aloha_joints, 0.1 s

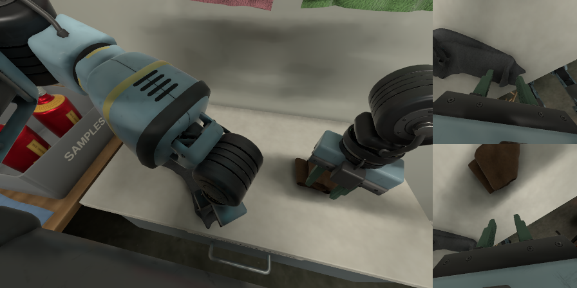R joints 140 45 -101 125 -79 85 -76, 413 -174 895, 0 0 -100, -43 -90 0, 39. L joints 142 13 -110 127 91 -76 60, 357 49 833, 14 12 -98, -77 -62 -19, 50. Torso joints 324. Base. Head 12 50. Camera 216 16 1219, 63 13 -77, 21 -98 0
[2.471, 0.234, -1.917, 2.221, 1.585, -1.333, 1.045, 0.45, 2.447, 0.788, -1.762, 2.187, -1.376, 1.475, -1.333, 0.35, 0.324, 0.000, 0.000, 0.000, 0.208, 0.873]

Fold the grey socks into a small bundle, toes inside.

[2.434, 0.232, -1.933, 2.234, 1.540, -1.300, 1.013, 0.45, 2.447, 0.788, -1.762, 2.187, -1.376, 1.475, -1.333, 0.35, 0.324, 0.000, 0.000, 0.000, 0.211, 0.872]
